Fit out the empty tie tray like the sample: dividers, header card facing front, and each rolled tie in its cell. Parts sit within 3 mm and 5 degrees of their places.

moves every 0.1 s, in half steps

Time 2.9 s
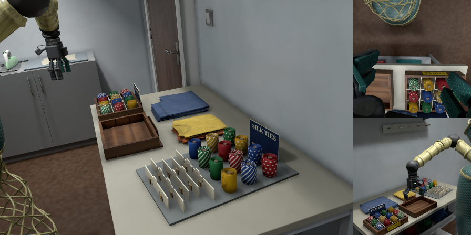C524 R358589595500600500496500600112e395502485

hold
B504500500
B515500500
B529500499
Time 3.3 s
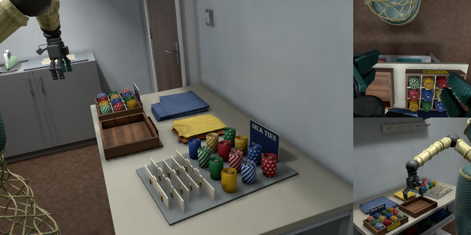C524 R361589596500600500496500600112e397502486

B541500499
B551500498
B557500498
B559500498
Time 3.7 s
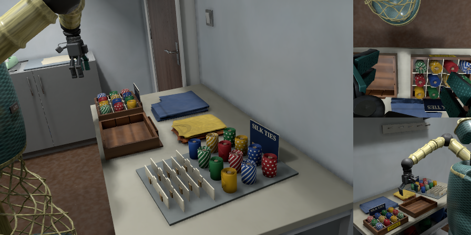C524 R384589596500600500496500600112e418502486

B558500499
B551500499
B541500499
B528500499
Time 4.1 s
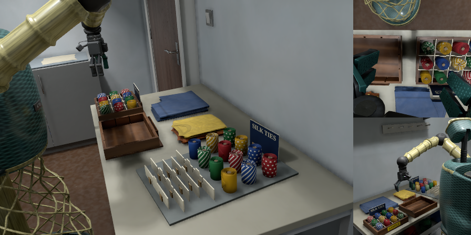C524 R405590596499600500497500600112e439502486

B515500499
hold
hold
hold
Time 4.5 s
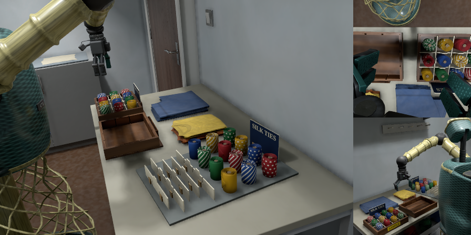C524 R407589596500600500497500600112e443502486

hold
R510504483500504500460
R519510460500510500460
R536516428500518500460
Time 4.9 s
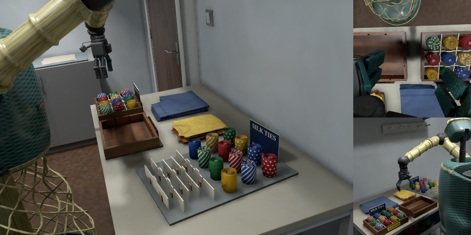C524 R409590592500600500500500600098e444502482

R552524403500524500460
R561526387500528500465
R561528383500530500500
R559528384500530500500
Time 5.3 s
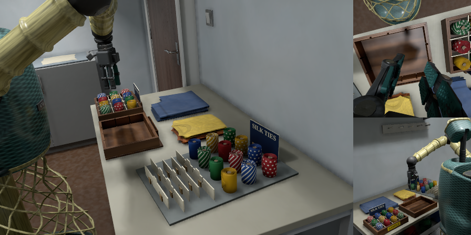C524 R422597567500600501523499597040e446503458

R560528385498528499500
R560528385497528501500
R560528385497528501500
R560528385498530499500
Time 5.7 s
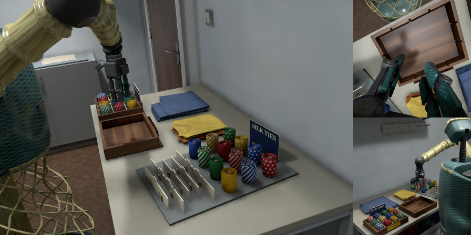C524 R435603542499600500543500590040e443506432

R560526385498530499500
R561526383498530499500
R561528383498528499500
R561528383498528499500
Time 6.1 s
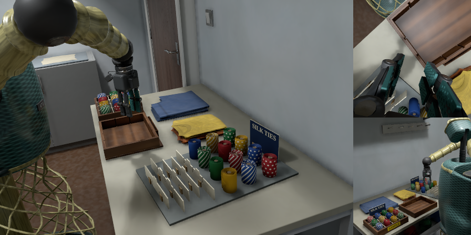C524 R446608520500600500559500581040e436511407

R560528385498530499500
R562528386498530499500
R560528385498528499500
R563528384498528499500
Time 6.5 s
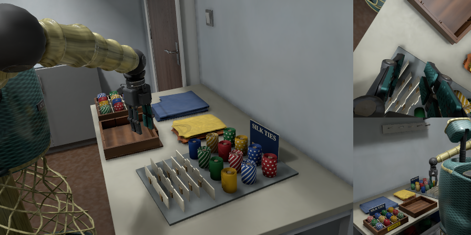C524 R461615492500600501577500564040e426517386

R562530386498530499500
R560532389498528499500
R556534396498526499500
R544534415498522499500
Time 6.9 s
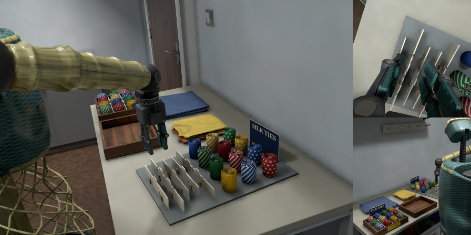C524 R472623469499600501588500547040e416525372

R534532436498516499500
R523526462498510499500
R512522484
R506514494
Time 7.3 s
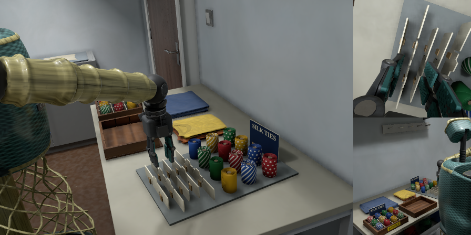C524 R476628462499600501591500542040e414529368

R503506499498500499500
hold
hold
hold
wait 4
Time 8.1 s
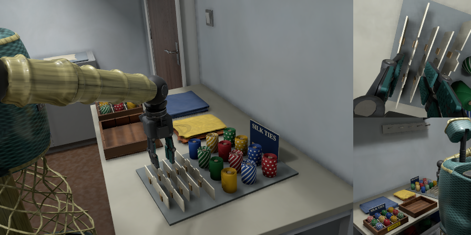C524 R477629462500600500591500542040e414529368

R501512494500500500472
R503528488
R502540485e502524492
R501544487e505524496
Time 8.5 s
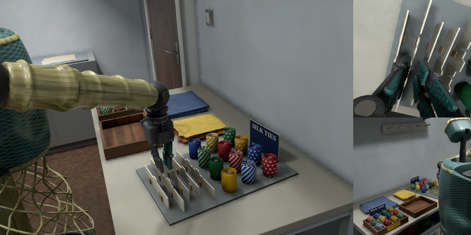C524 R477633460500600500591500542017e415532367

R500540493e507520500
R498536499
R499528502
R500522500
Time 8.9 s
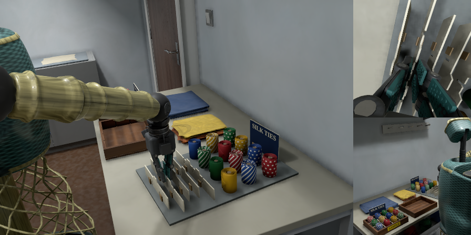C524 R477642459500600500591500542012e416535368

R500514500
R499506502
hold
hold
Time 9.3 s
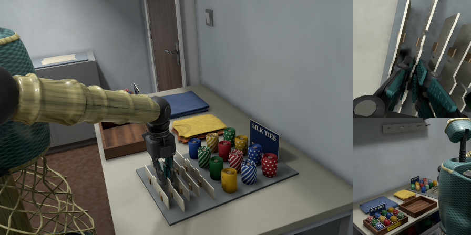C524 R477644459500600500591500542011e417536368

R500500500498500499488
R500500500
hold
hold
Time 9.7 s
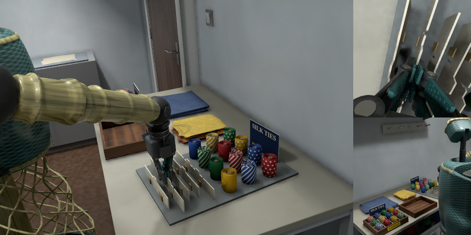C524 R477644459500600500591500542002e417536368

hold
hold
R499478502
R498454503
R494418513
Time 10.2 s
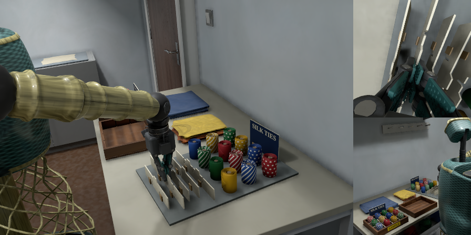C524 R477639459500600500591500542002e416534368

R486394527502502501500
R471396555
R455418583501504503500e514456532
R443450606499504502500e535460551
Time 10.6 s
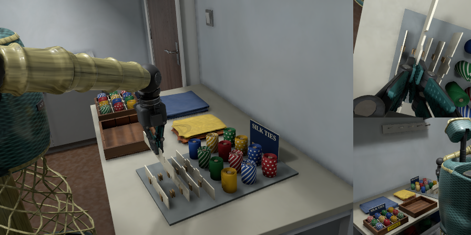C524 R471619469500600500592500540002e414524371

R438476614502506501500
R433494618
R433504618503504502500
R432510620503506502500
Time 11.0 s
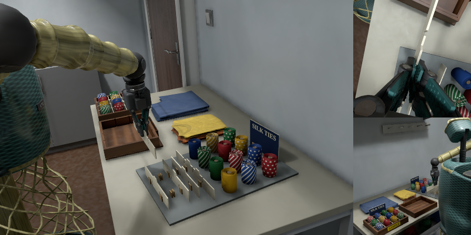C524 R459616490500600500593500537002e425516386

R432510620
R433510618503504499500
R432510620504504500500e553486609
R432512620503506502500e552492615
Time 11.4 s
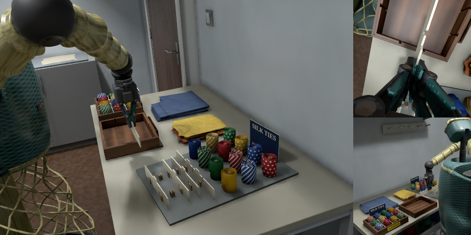C524 R445618515500600501594500534002e437510409

R435514620503506502500
R435516615
R438518610504504500500
R448522590
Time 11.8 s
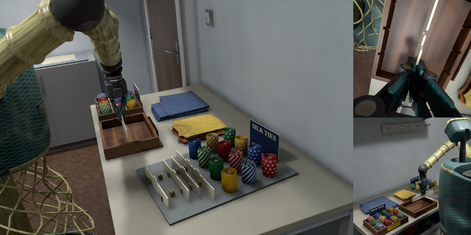C524 R430622542499600502595500530002e446508436

R461524568503504502500
R477524542
R488520523
R495514509
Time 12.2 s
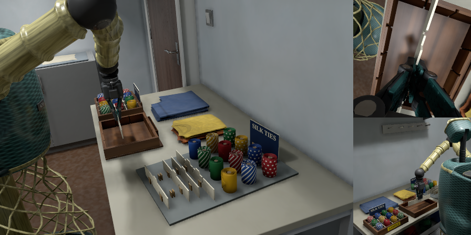C524 R424626552499600503596500529002e449510449

R498508503
hold
hold
R500500500
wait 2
